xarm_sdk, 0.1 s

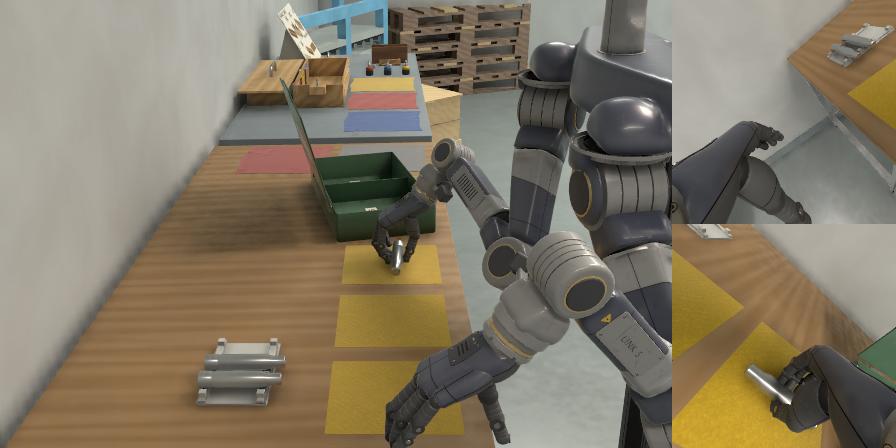R 361 -285 859, 0 0 -100, 100 3 0, 21, tips 15 29 124, 20 66 126, 4 64 124, -12 64 122, -28 62 109. L 317 464 988, 0 0 -100, -100 0 0, 96, tips 15 12 123, 21 -106 124, 4 -106 125, -13 -107 122, -28 -104 102. Base. Camera 387 1178 1542, 6 -92 -38, -100 -5 -4
right.set_servo_cartesian([360.9, -285.2, 859.4, 179.9, 0.0, 91.5])
right.set_gripper_position(182)
right.move_thumb(15.5, 29.4, 124.2)
right.move_index(20.2, 65.6, 125.7)
right.move_middle(4.0, 64.5, 124.2)
right.move_ring(-12.0, 63.7, 121.7)
right.move_little(-27.8, 61.9, 109.2)
left.set_servo_cartesian([317.2, 463.8, 987.7, 179.9, -0.1, -90.0])
left.set_gripper_position(850)
left.move_thumb(15.0, 12.0, 123.1)
left.move_index(21.1, -105.7, 124.2)
left.move_middle(4.0, -106.2, 125.3)
left.move_ring(-12.5, -106.9, 121.5)
left.move_little(-28.2, -104.4, 102.2)
base.move(0.0, 0.0, 0.0)

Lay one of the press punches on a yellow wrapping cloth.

right.set_servo_cartesian([361.2, -284.7, 857.7, 180.0, -0.1, 91.6])
right.set_gripper_position(207)
right.move_thumb(15.5, 27.4, 124.2)
right.move_index(20.2, 67.6, 125.7)
right.move_middle(4.0, 66.5, 124.2)
right.move_ring(-12.0, 65.7, 121.7)
right.move_little(-27.8, 64.9, 109.2)
left.set_servo_cartesian([317.3, 463.8, 987.8, 179.9, -0.1, -90.0])
base.move(-0.1, 0.0, 0.0)
